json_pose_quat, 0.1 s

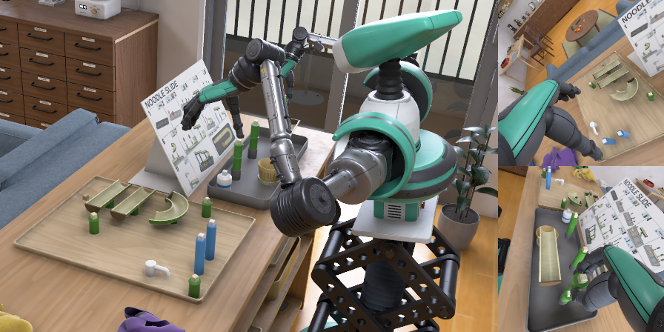R 414 -367 172, -21 13 -97, 51 86 0, 20, tips 15 28 124, 24 63 125, 6 63 125, -10 42 56, -22 42 51. L 397 289 356, 0 0 -100, -100 0 0, 96, tips 15 12 123, 21 -106 124, 4 -106 125, -13 -107 122, -28 -104 102. Base. Camera -63 1532 975, 25 -84 -47, -94 -33 9
{"right": {"position": [0.414, -0.367, 0.172], "rotation": [0.118, -0.260, -0.958, -0.034], "gripper": 0.020, "thumb": [0.015, 0.028, 0.124], "index": [0.024, 0.063, 0.125], "middle": [0.006, 0.063, 0.125], "ring": [-0.010, 0.042, 0.056], "little": [-0.022, 0.042, 0.051]}, "left": {"position": [0.397, 0.289, 0.356], "rotation": [0.001, 0.707, -0.707, -0.001], "gripper": 0.096, "thumb": [0.015, 0.012, 0.123], "index": [0.021, -0.106, 0.124], "middle": [0.004, -0.106, 0.125], "ring": [-0.013, -0.107, 0.122], "little": [-0.028, -0.104, 0.102]}, "base": [0.000, 0.000, 0.000]}

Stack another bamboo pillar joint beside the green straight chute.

{"right": {"position": [0.415, -0.373, 0.156], "rotation": [0.120, -0.261, -0.957, -0.030], "gripper": 0.005, "thumb": [0.015, 0.044, 0.120], "index": [0.022, 0.056, 0.122], "middle": [0.007, 0.056, 0.123], "ring": [-0.010, 0.043, 0.056], "little": [-0.021, 0.042, 0.051]}, "left": {"position": [0.397, 0.289, 0.355]}}
